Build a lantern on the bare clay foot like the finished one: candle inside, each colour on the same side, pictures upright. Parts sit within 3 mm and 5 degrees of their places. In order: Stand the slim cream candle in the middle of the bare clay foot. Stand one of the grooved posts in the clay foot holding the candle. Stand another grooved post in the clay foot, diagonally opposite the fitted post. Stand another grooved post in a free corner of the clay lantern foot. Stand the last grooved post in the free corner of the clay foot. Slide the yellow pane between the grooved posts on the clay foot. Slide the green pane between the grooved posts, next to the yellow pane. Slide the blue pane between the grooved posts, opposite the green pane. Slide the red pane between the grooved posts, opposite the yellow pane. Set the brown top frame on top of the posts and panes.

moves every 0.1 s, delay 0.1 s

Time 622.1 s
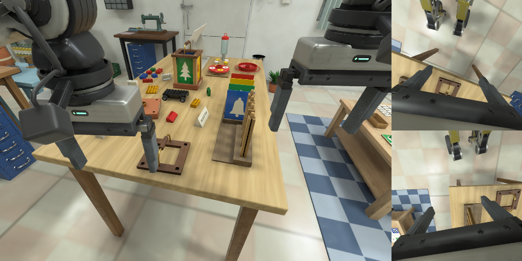C537 R544540307500600500400500505110e604498270 L465552297500600500400500505110e394509288 E503538

hold
R500497500 L500497500
R500490500e500491500 L500490500e500491500
R500482500e500482500 L500482500e500482500
R500477500e500478500 L500478500e500478500
R500478500e500479500 L500478500e500479500
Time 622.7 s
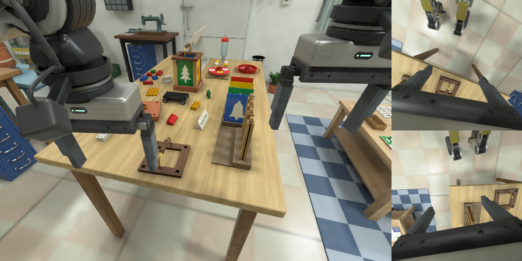C537 R544539307500600500400500505110e604497270 L465551297500600500400500505110e394509287 E503538

R500482500e500480500 L500481500e500480500
R500489500e501486500 L500489500e500486500
L500497500
hold
hold
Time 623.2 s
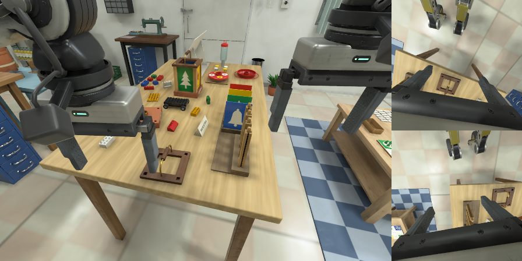C537 R544540307500600500400500505110e604497270 L465552297500600500400500505110e394509287 E503538

hold
hold
R500500500 B500500498
B500500491
B500500481
B500500471
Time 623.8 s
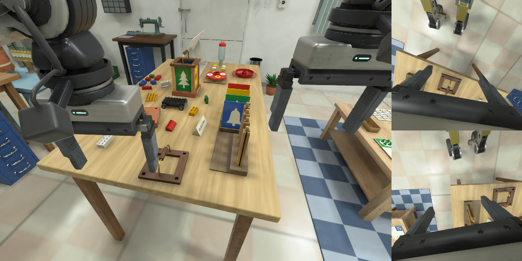C537 R544540307500600500400500505110e604498271 L465552297500600500400500505110e394509287 E503538

L501500500 B500500462
R501500499 B500500453
B500500445
B500500439
B500500433
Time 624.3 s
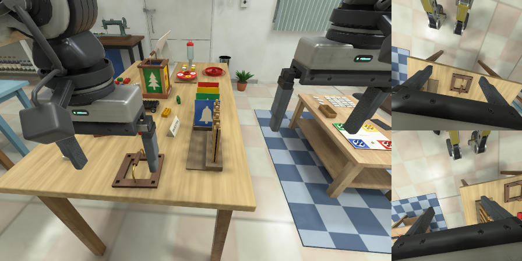C537 R544540307500600500400500505110e603498272 L465552297500600500400500505110e393509285 E503538

B501500428
L501500500 B501500424
B500500421
B500500420
B500500420
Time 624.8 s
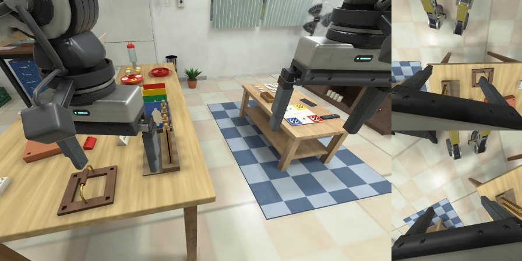C537 R544540307500600500400500505110e603498273 L465552298500600500400500505110e392509284 E503538

B500500421
B500500424
B500500428
B500500433
B500500439
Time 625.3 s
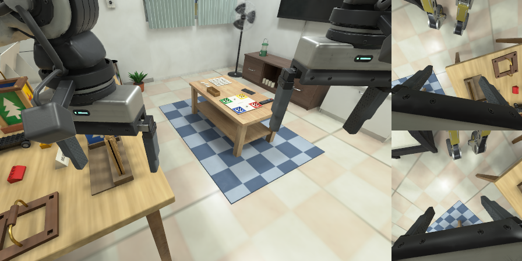C537 R544540307500600500400500505110e603498273 L465552298500600500400500505110e393509285 E503538

B501500446
B501500453
L499500500 B500500462
B500500471
B500500481
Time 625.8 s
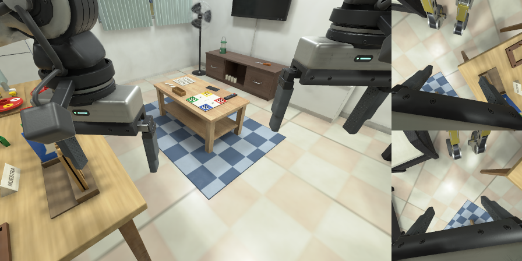C537 R544540307500600500400500505110e605498270 L465552297500600500400500505110e394509288 E503538

R499500501 B500500491
L499500500 B504500493
B513500484
B525499468
B537498453
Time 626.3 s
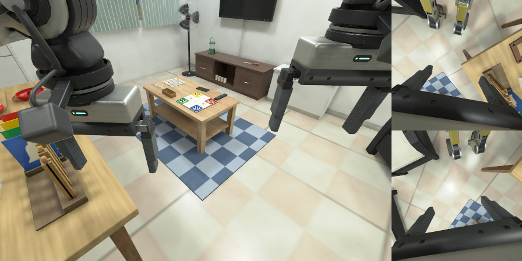C537 R544540307500600500400500505110e605498271 L465552298500600500400500505110e394509288 E503538

L502500502 B546498442
B551497434
R501500500 B554497429
B555496429
B553497432
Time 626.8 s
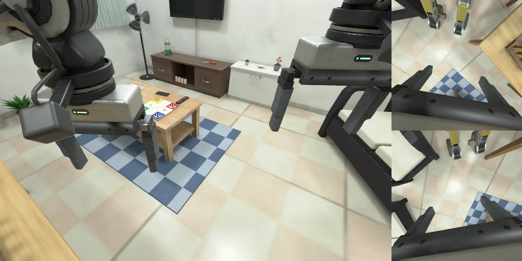C537 R544540307500600500400500505110e603498270 L465552298500600500400500505110e392509282 E503538

B547497439
B539498449
B529498462
B518499476
R499500499 L499500499 B507500491
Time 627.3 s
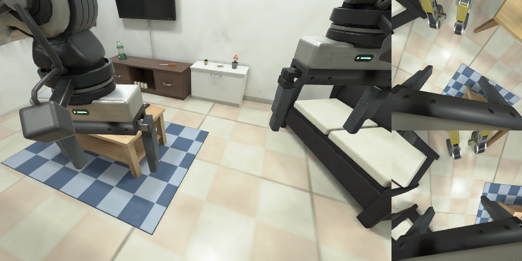C538 R544540307500600500400500505110e605498269 L465552297500600500400500505110e394509287 E503538

R498499499 B504500504
B509500514
B517501522
L500501502 B524501529
L499500500 B531501537
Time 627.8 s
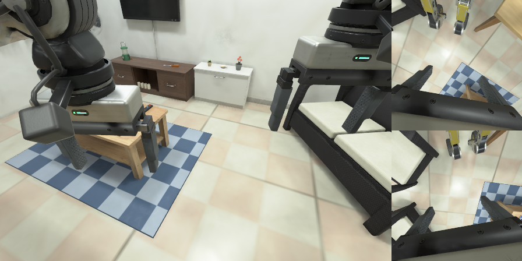C537 R544540307500600500400500505110e604498270 L465552298500600500400500505110e394509288 E503538

B537501545
R499501502 B543502551
L499501501 B548503557
B552503563
B555503569
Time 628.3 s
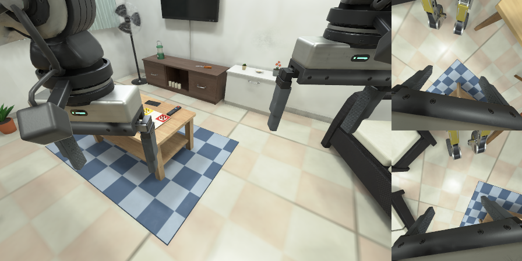C537 R543540307500600500400500505110e604497270 L465552297500600500400500505110e394509287 E503538

B559504573
B562505576
B564505579
L499500500 B565505581
B566505582
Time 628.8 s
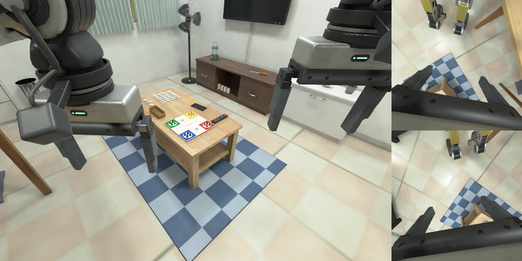C537 R543540307500600500400500505110e605497263 L465552297500600500400500505110e396509287 E503538

B567505582
B566505581
B564505579
B562505577
B560504574
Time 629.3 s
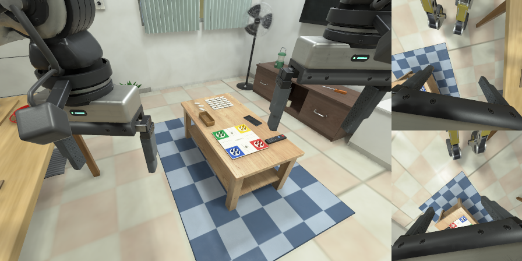C537 R543540307500600500400500505110e605497264 L464552297500600500400500505110e396509287 E503538

B556503569
B552503564
B547503559
B543502553
B537501546
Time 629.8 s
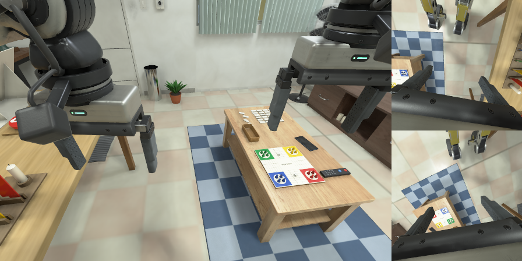C537 R543540307500600500400500505110e604497270 L464552297500600500400500505110e394509287 E503538

B531501538
B525501530
B518501523
R501500499 L501500500 B511500515
B505500506
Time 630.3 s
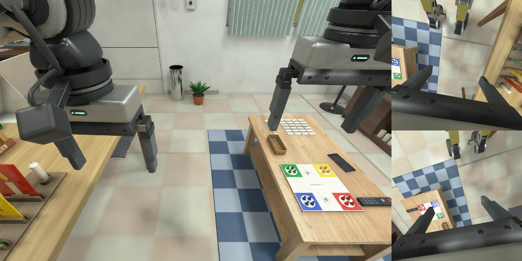C538 R543540307500600500400500505110e604497269 L465552297500600500400500505110e394509287 E503538

hold
hold
hold
hold
E501501
E514511
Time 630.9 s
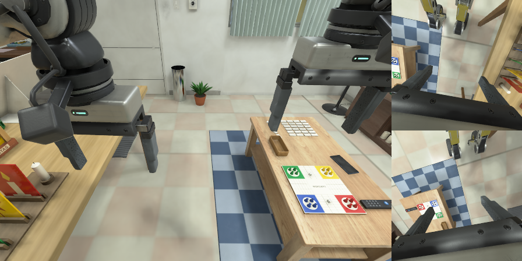C537 R544540307500600500400500505110e604498270 L465552297500600500400500505110e394509287 E503538

E536528
E552542
E550540
hold
hold
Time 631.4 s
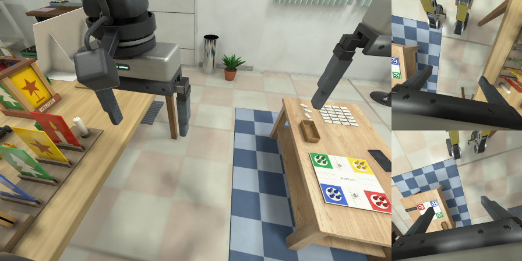C546 R558537299500600500403500525110e610494250 L479549305500600500403500525110e408506309 E514547

hold
hold
hold
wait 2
L497495502500499500500
L493491506499498500493
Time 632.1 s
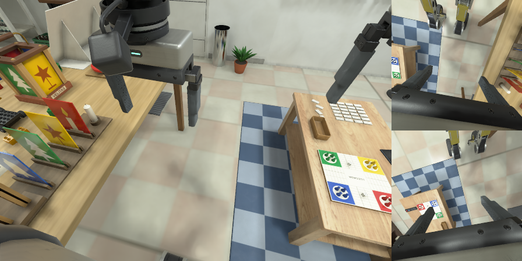C548 R560536297500600500404500528110e611494247 L481548305500600500404500528110e410505312 E516548

L483497513498495499500
L474507521498492499487
L466514527497490499500
L462516531497489499492
L461517532497489499500
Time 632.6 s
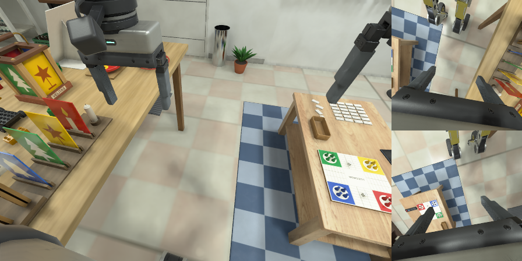C548 R560536297500600500404500528110e611494247 L468550316502600496401503515088e400511307 E516548

L461517532497489499493
L461517531497488499500e481509482
L460517531497488499492
L460517532497489499500
L461518532496489500493
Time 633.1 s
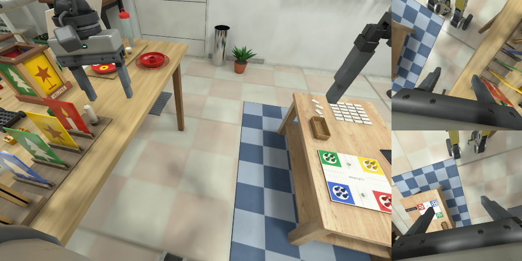C548 R560536297500600500404500528110e611494247 L447560333506599490400506492073e387518297 E516548

L461517532496488500500
L461517532497488500492
L461517532497489500500
L462517532496489500493
L462516532496489501500
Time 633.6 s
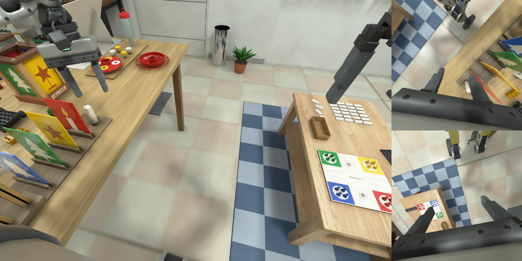C548 R560536297500600500404500528110e611494247 L425569351510598484405505471051e386522295 E516548

L462516532496489501493
L465517530497489501500
L468517528497490501496
L474522522497492501500
L483531513498494501500
